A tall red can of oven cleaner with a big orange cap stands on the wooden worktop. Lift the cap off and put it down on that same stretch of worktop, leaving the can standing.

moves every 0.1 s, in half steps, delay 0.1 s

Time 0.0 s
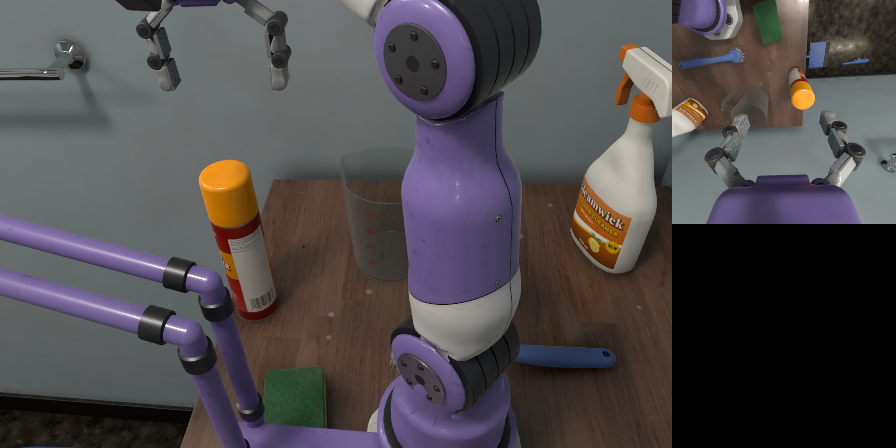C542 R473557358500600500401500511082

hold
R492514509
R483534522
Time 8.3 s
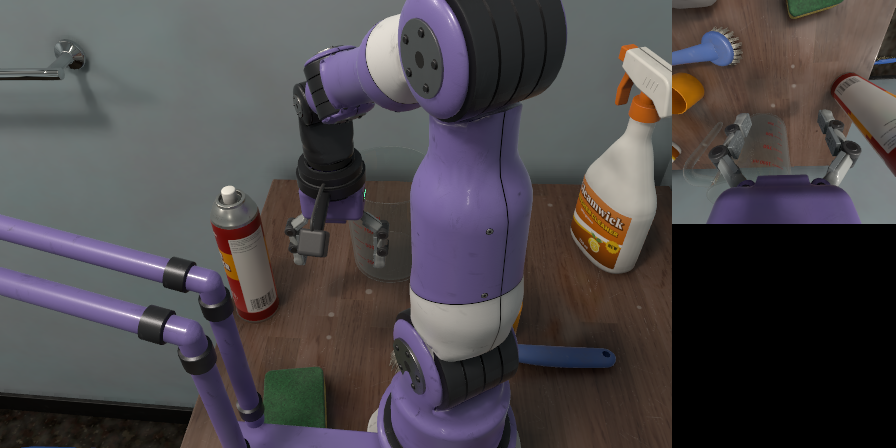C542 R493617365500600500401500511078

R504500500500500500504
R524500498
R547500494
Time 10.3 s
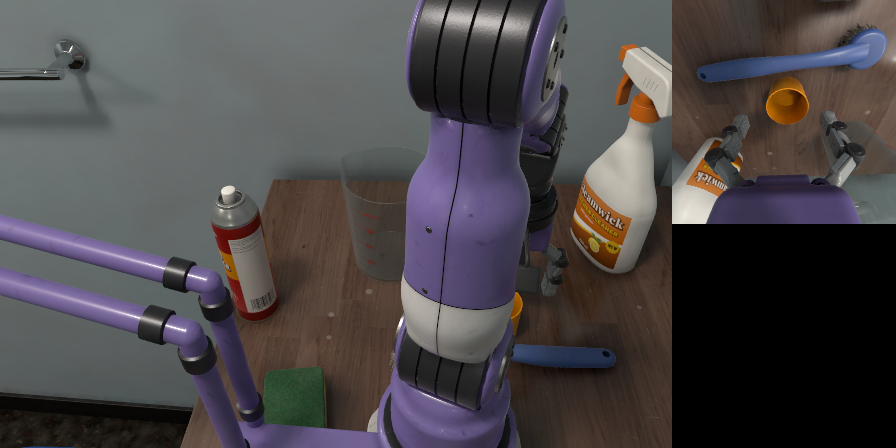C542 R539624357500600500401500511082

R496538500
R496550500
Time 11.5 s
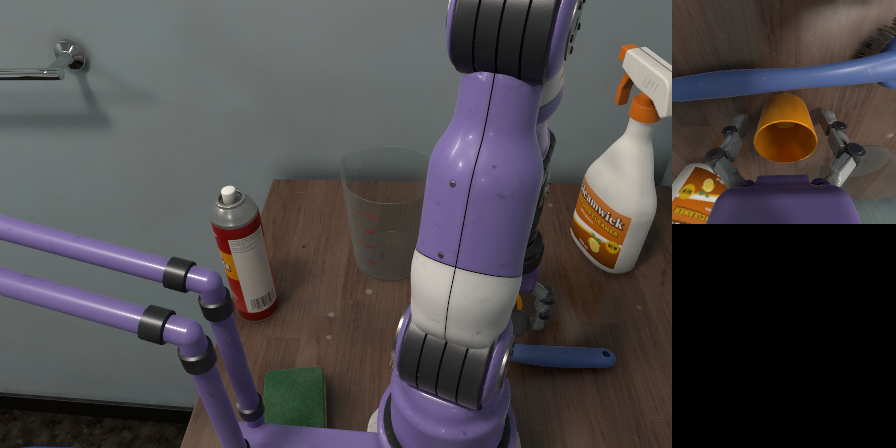C542 R538638357500600500401500511080

hold
hold
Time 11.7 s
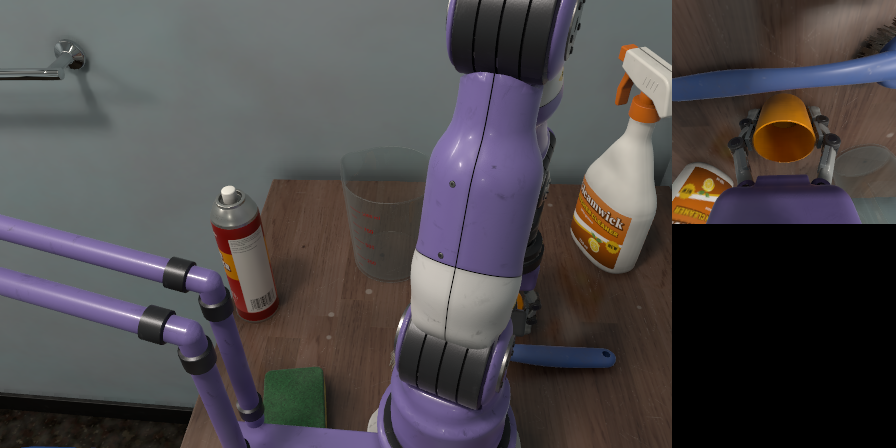C542 R538638357500600500401500511056

R500496500
R497480501
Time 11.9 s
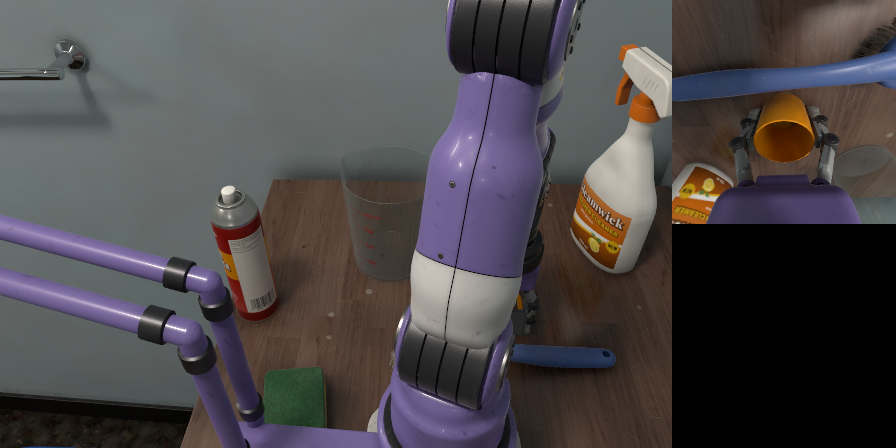C542 R538638357500600500401500511054

R496460503
R496454503
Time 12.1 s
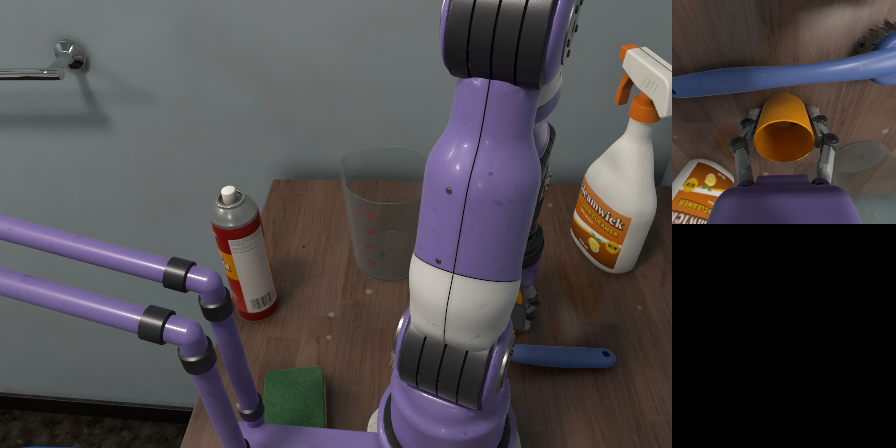C542 R537635357500600500401500512054

R496458503
R497476501
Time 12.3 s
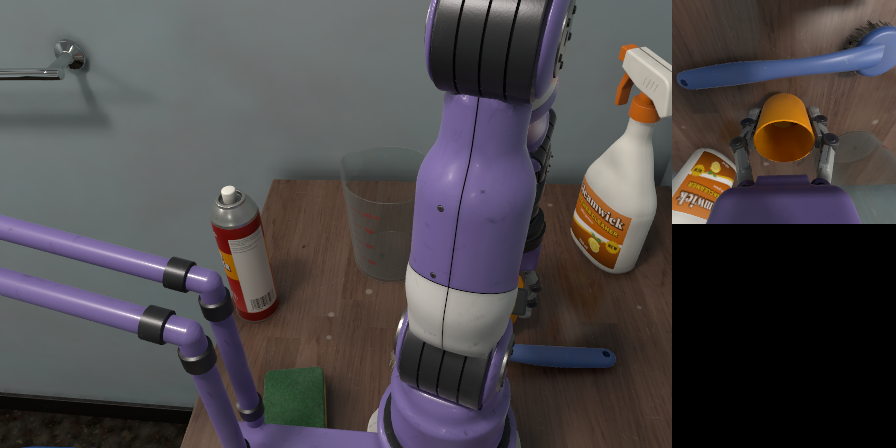C542 R537630358500600500401500511054

hold
R500500500
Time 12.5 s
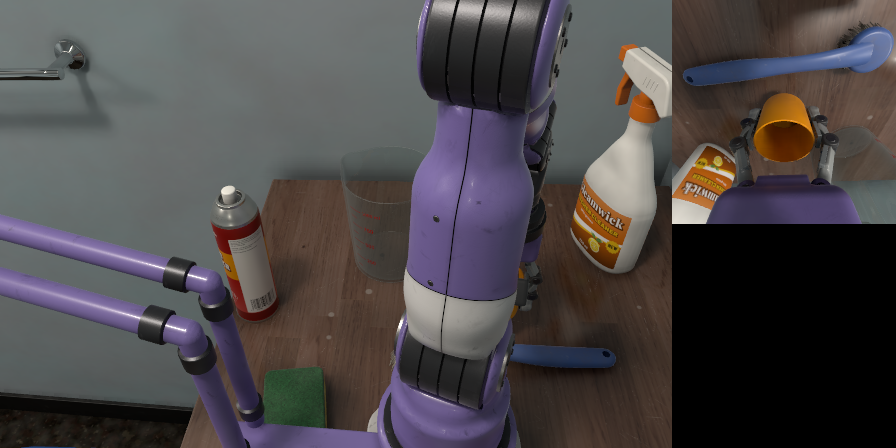C542 R537628358500600500401500511054

hold
R497496501
R482484504
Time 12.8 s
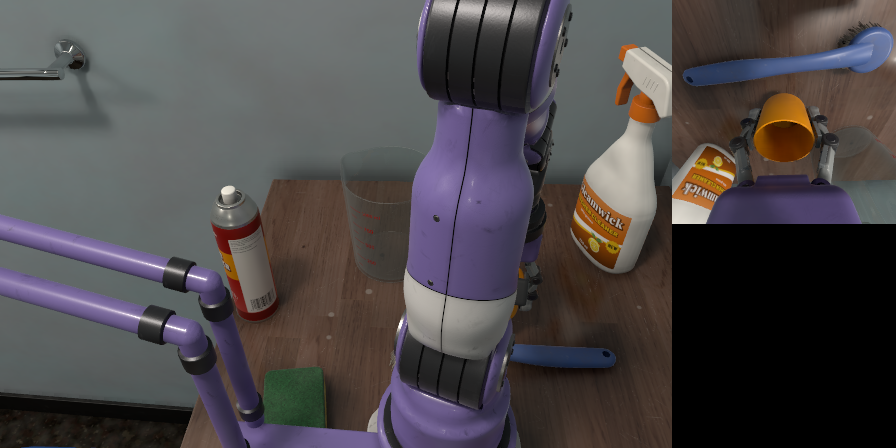C542 R537628358500600500401500511054

R459470507
R434464511
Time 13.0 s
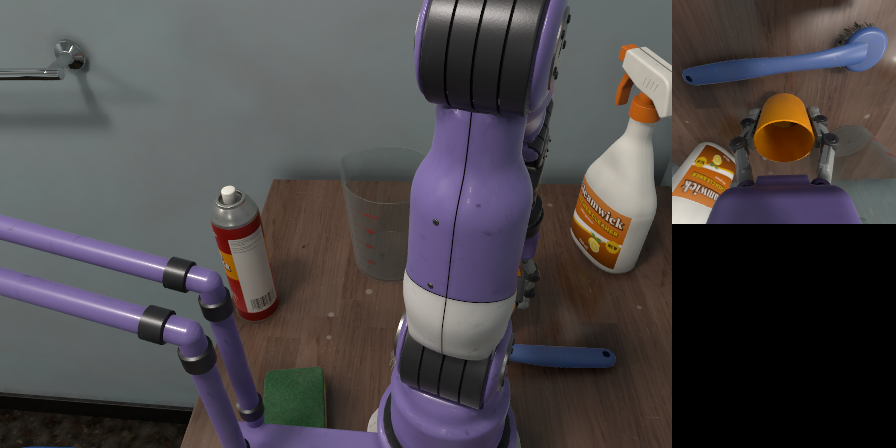C542 R535626358500600500401500511054

R416468515
R404480515
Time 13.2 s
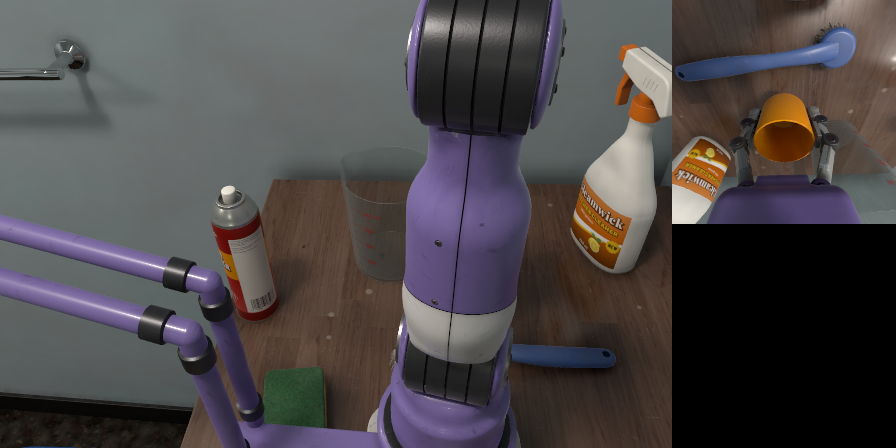C542 R528622359501600500401501512054

R401494513
R401506513
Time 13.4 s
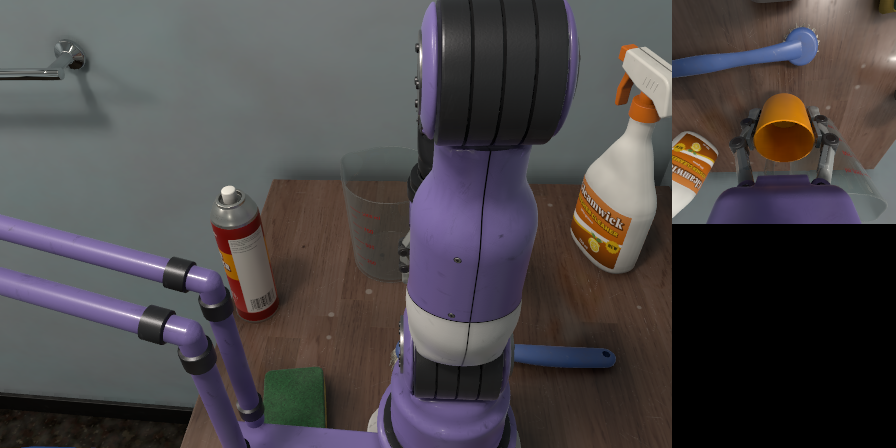C542 R518620361501600500401501512054

R404518512
R418544511
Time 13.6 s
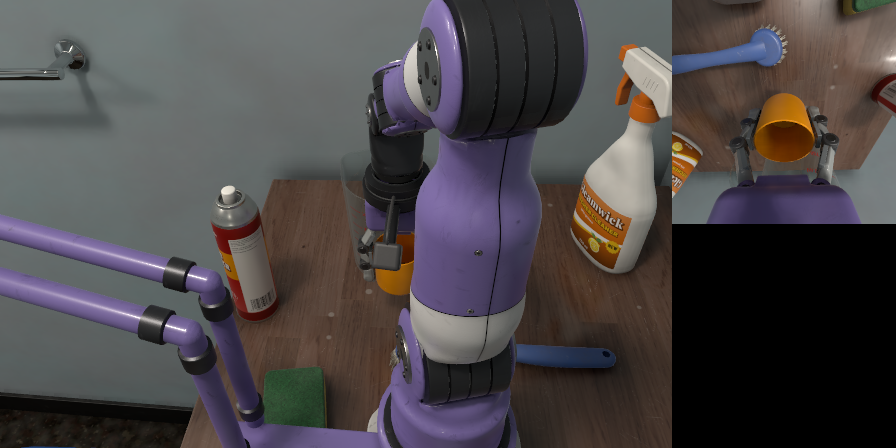C542 R507620363501600500401501512054

R439566507
R466566504
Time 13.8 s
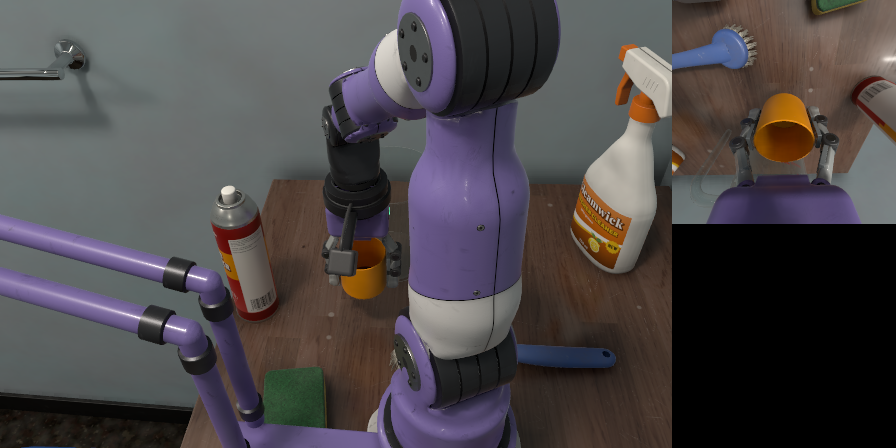C542 R498625364501600500401501512054

R486554501
R496538500
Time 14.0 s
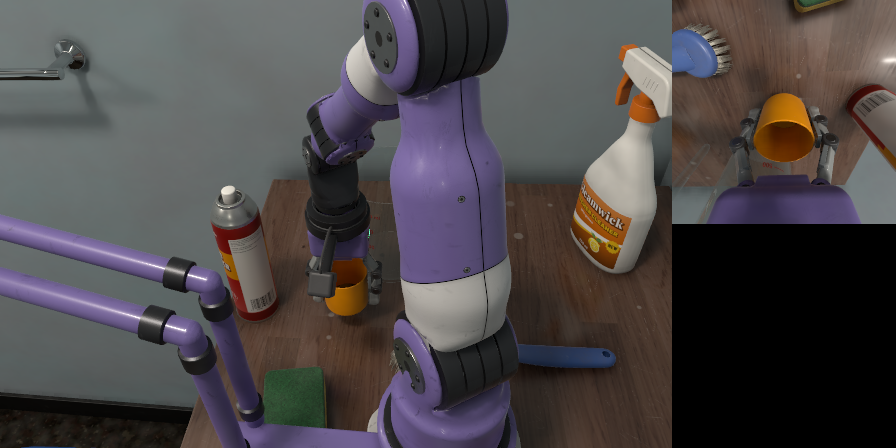C542 R494632365501600500401501512054

R500526500
hold
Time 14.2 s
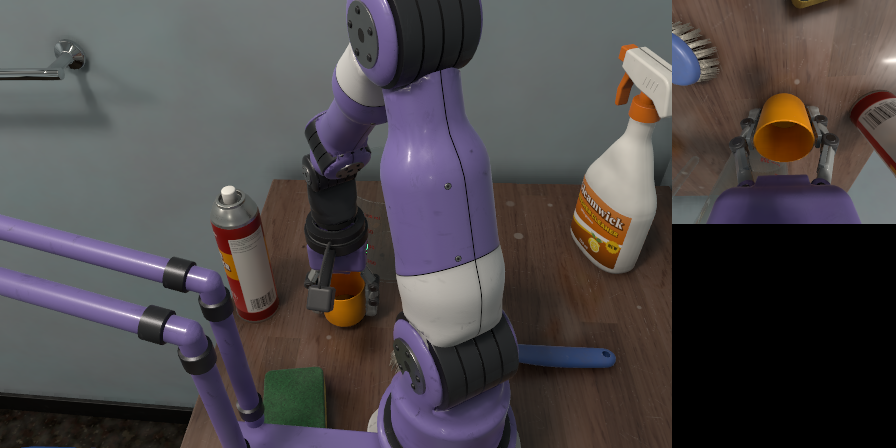C542 R493637365500600500401500511054

hold
R500502500
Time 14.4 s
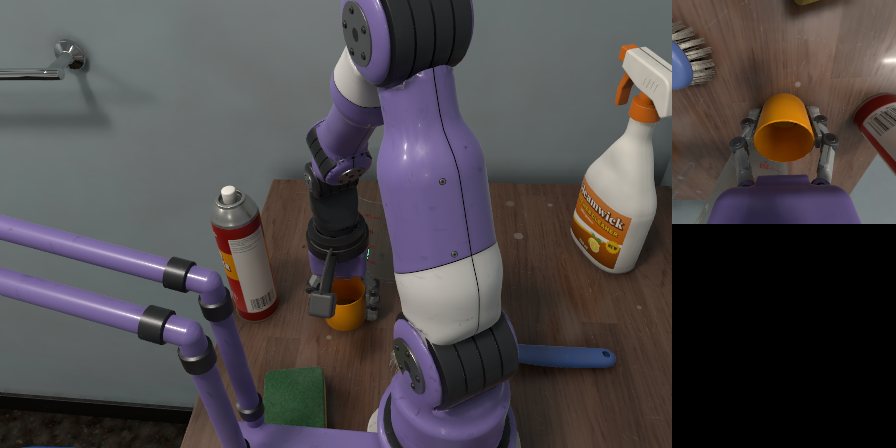C542 R493638365500600500401500511054

hold
R500500500500500500524
hold
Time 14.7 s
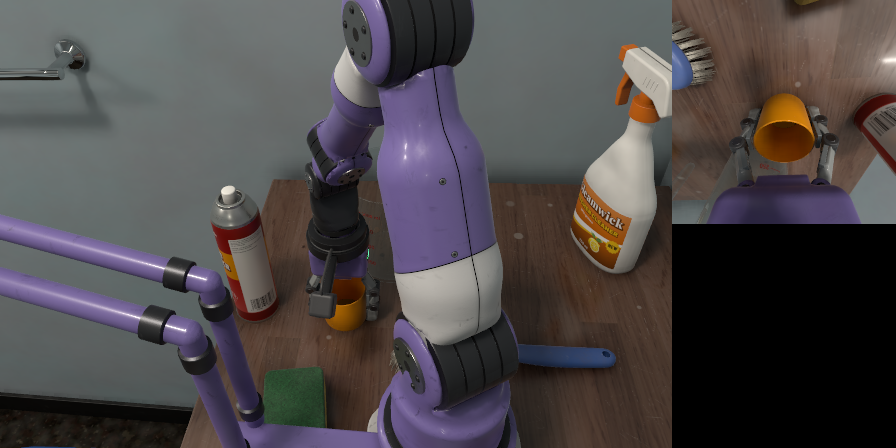C542 R493638365500600500401500512054

hold
hold
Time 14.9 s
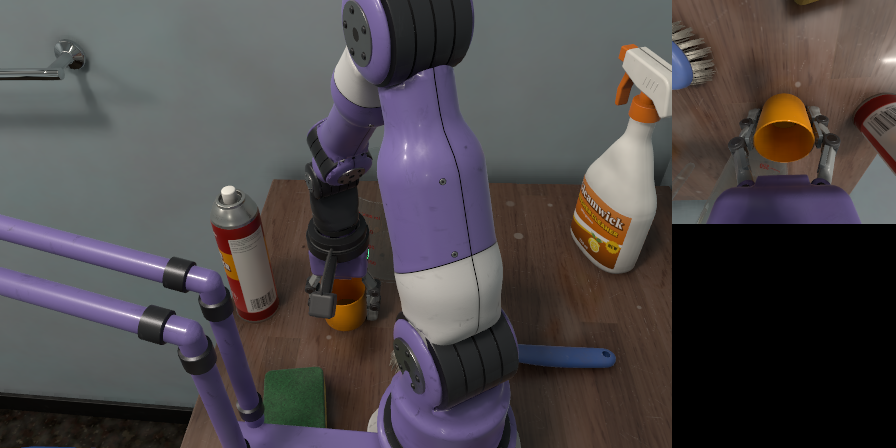C542 R493638365500600500401500512062

hold
hold
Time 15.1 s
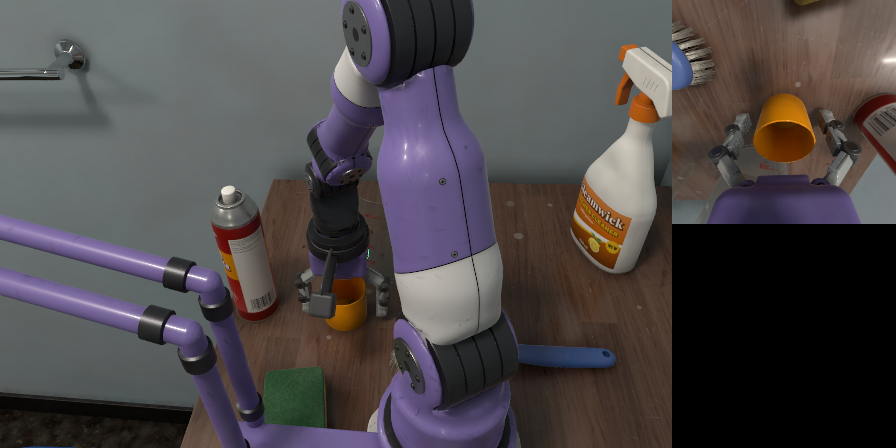C542 R493638365500600500401500511078

R500496500
R500476500
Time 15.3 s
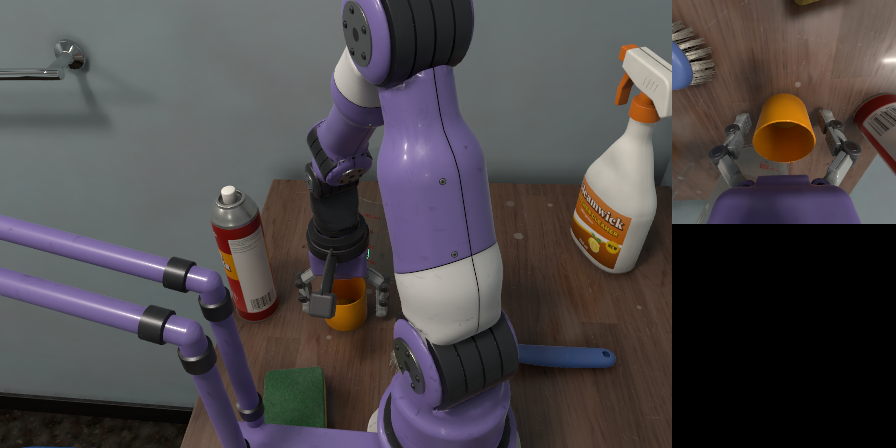C542 R493638365500600500401500511078

R500452500
R500430500
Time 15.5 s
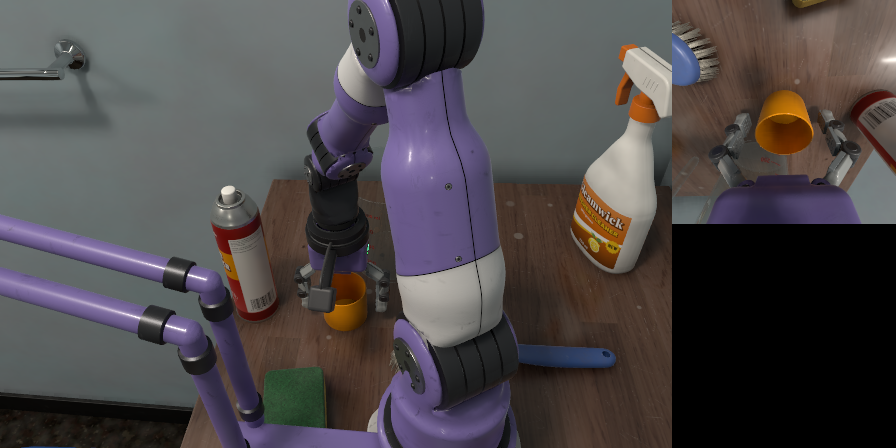C542 R493635365500600500401500511078

R500418500
R500426500
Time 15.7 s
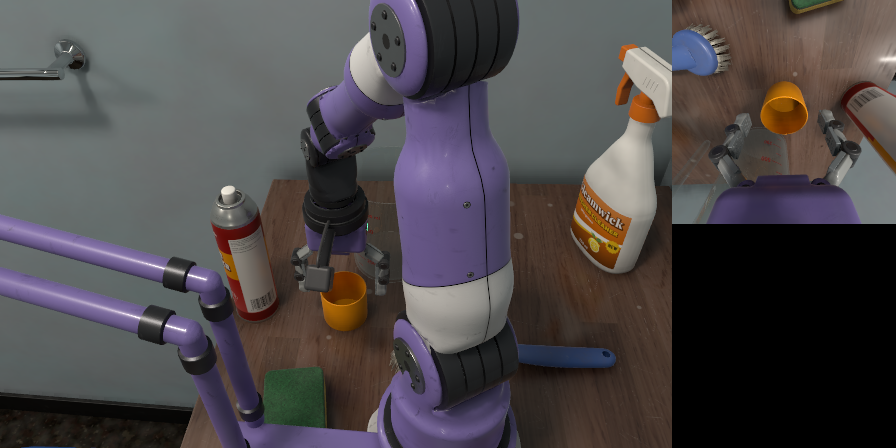C542 R493626365500600500401500511078

R500444500
R500470500
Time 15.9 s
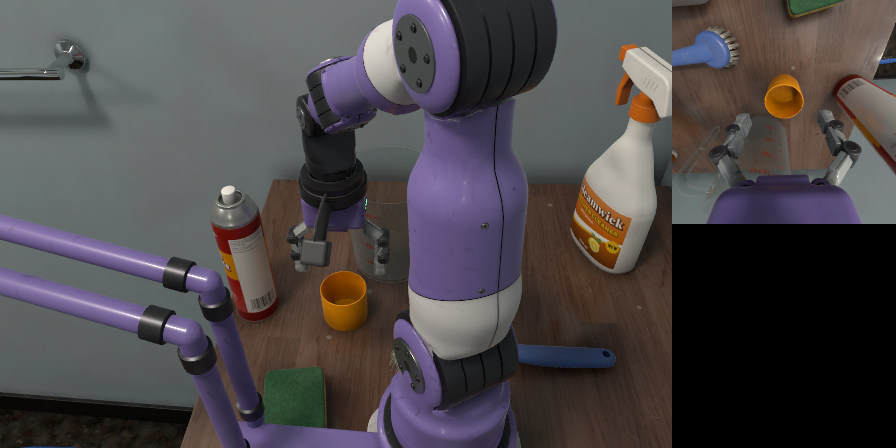C542 R493618365500600500401500511078

hold
hold
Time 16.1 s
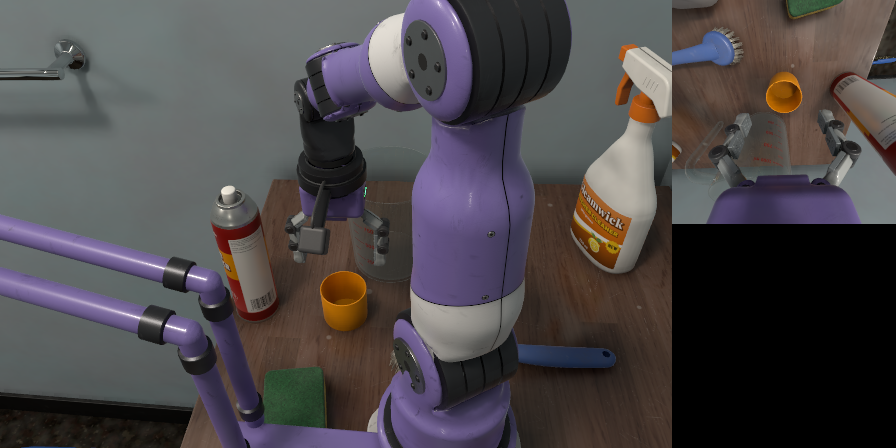C542 R493616365500600500401500511078

hold
hold
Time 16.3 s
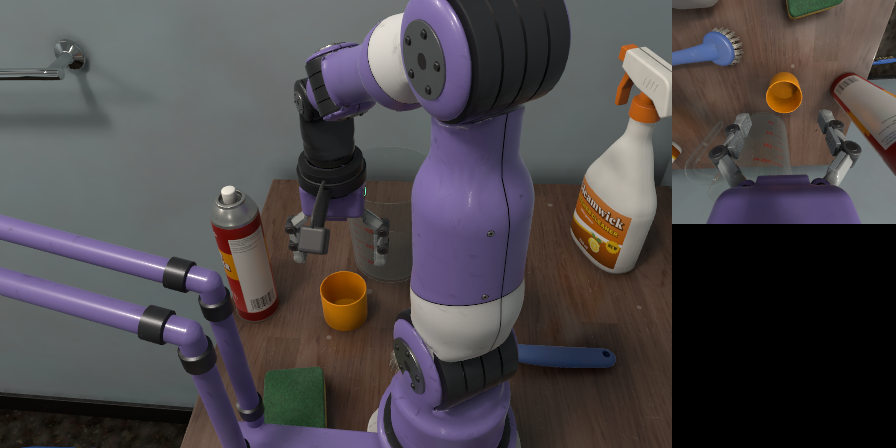C542 R493616365500600500401500511078

hold
hold
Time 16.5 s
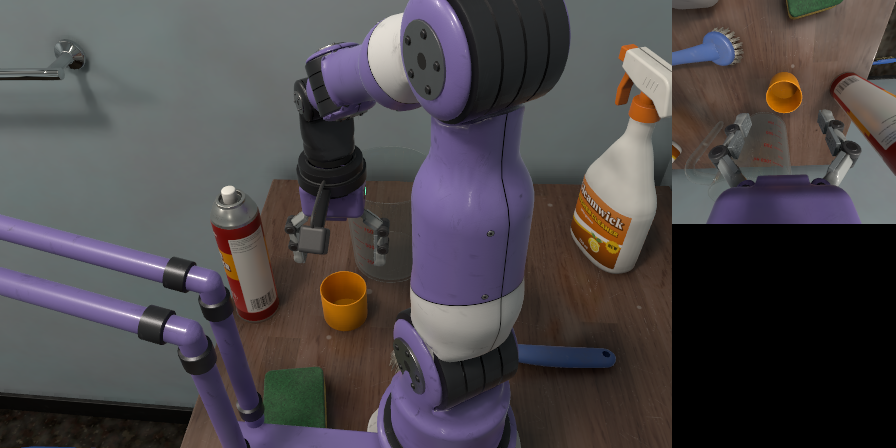C542 R493616365500600500401500511078

hold
hold
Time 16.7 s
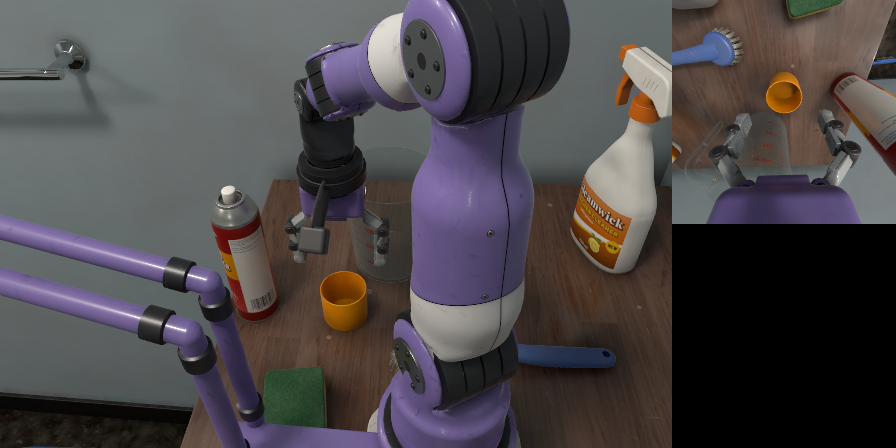C542 R493616365500600500401500511078

hold
hold
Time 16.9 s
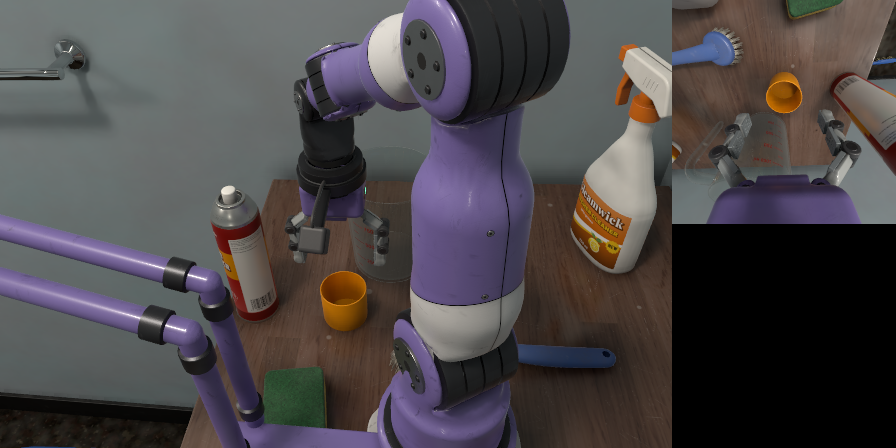C542 R493616365500600500401500511078

done
